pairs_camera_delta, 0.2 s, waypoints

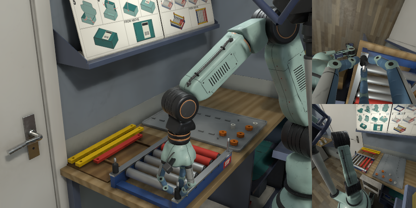R 61 235 1018, 0 93 37, -63 -28 72, 24, tips 0 -20 146, 17 10 146, -17 10 146. Base. Camera 1527, -1 -93 -37

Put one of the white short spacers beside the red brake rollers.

position x=+2 y=-32 z=-8 rotation rx=-0.4 ry=+0.3 rz=+0.6 grip=+6 thumb thumb_x=+0 thumb_y=-2 thumb_z=+0 index index_x=+3 index_y=+2 index_z=+0 middle middle_x=-3 middle_y=+2 middle_z=+0
